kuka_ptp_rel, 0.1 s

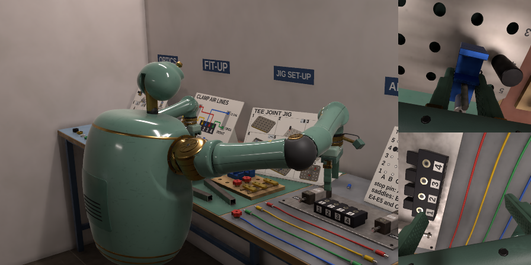R joints 127 69 -108 96 -121 119 -131, 480 -424 172, 0 -1 -100, -89 -45 1, 110. L joints 79 52 -52 68 117 -129 -127, 570 457 77, 0 0 -100, 4 100 0, 30. Torso joints 271. Base. Camera -697 -1320 707, 58 78 -25, 80 -60 -4

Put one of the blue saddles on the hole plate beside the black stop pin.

L: PTP_REL {A1 -0.09, A2 -0.12, A3 -0.11, A4 -0.17, A5 -0.04, A6 -0.04, A7 -0.03}
L: GRIP(0.5)
